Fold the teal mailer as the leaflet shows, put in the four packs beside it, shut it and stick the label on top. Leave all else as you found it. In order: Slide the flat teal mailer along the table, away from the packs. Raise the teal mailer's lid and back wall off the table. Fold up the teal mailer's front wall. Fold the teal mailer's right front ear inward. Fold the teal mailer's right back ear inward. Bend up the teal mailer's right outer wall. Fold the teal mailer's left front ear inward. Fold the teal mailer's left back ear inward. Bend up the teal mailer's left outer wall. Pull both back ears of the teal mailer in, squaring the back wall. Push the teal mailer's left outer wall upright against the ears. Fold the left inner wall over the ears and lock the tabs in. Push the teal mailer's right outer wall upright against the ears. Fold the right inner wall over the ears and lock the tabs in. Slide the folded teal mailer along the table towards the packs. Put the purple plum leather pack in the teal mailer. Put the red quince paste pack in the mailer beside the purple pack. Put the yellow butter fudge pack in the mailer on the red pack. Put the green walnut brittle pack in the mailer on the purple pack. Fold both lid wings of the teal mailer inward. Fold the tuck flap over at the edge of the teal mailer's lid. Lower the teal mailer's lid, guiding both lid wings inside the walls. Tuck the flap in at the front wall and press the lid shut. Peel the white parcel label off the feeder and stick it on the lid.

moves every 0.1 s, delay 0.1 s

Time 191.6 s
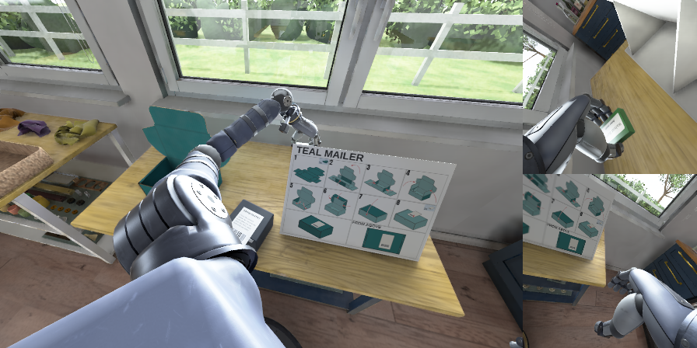C545 R607611245490599511557497582068t515505624i521588625m504589625r487589621l473590609e595597145 L539613399500598518401498515048t515487625i521425625m504424625r488425621l473428609e453588352 E558545

L455473481498502502500
L457477477497502503500
L459485470496502503500
L460493464495503503500
L460498461494503504500
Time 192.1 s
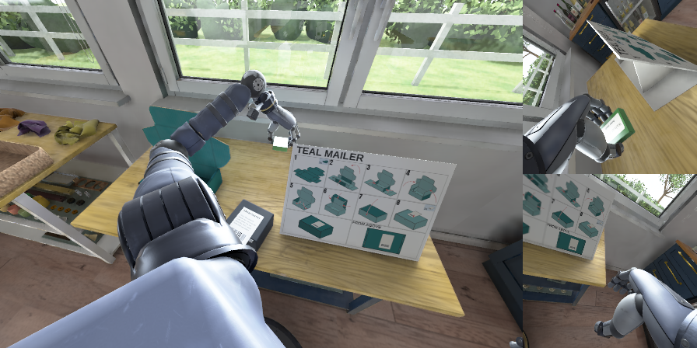C545 R607611245490599511557497582068t515505624i521588625m504589625r487589621l473590609e595597145 L516601386497599514402494519048t515487625i521425625m504424625r488425621l473428609e437589345 E558545

L460500460494502505500e483521477
L467503459493504506500e475507478
L476507456492506506500e478500482
L489514453491509508500e489504488
L500520451489511510500e497505494
